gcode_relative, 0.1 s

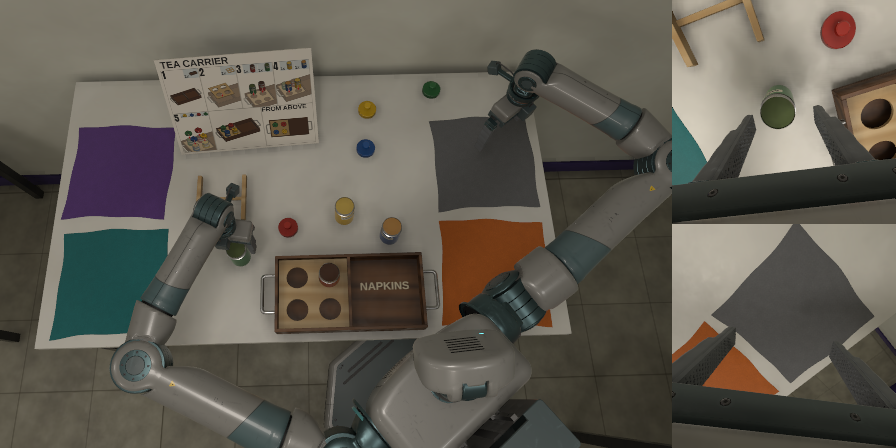R 404 -578 222, 0 0 -100, 0 -100 0, 128. L 625 134 121, 0 0 -100, -74 -67 1, 79. Base. Camera 170 171 1417, 24 -20 -95, -64 -77 0

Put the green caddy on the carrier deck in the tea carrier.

T2 G91 G1 X0.2 Y-0.1 Z-0.8
